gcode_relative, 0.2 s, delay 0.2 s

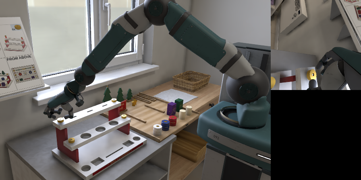R 323 -605 979, -20 -19 -96, 69 -72 0, 19, tips 17 23 106, 17 71 108, 7 44 74. Base. Camera 763 197 1439, -70 -63 -35, -68 73 3

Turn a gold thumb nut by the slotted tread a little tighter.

G91 G1 X0.2 Y-0.1 Z-0.7 A0.1 B-0.4 C-0.3 S19.6
